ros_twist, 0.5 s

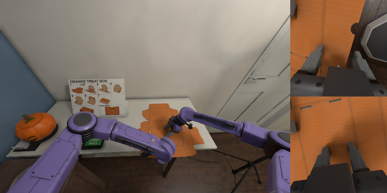R 495 -170 19, 1 43 -90, 100 -2 1, 46. L 361 -94 11, 27 0 -96, -96 2 -27, 70. Base. Camera 132 -3 647, 77 -3 -64, -4 -100 0

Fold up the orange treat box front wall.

right_twist: {linear: {x: 0.000, y: 0.000, z: -0.001}, angular: {x: 0.00, y: 0.00, z: 0.00}}
right_gripper: {position: 0.045}
left_twist: {linear: {x: 0.007, y: -0.001, z: 0.001}, angular: {x: 0.00, y: 0.00, z: 0.00}}
left_gripper: {position: 0.070}
cmd_vel: {linear: {x: 0.000, y: 0.000}, angular: {z: 0.000}}
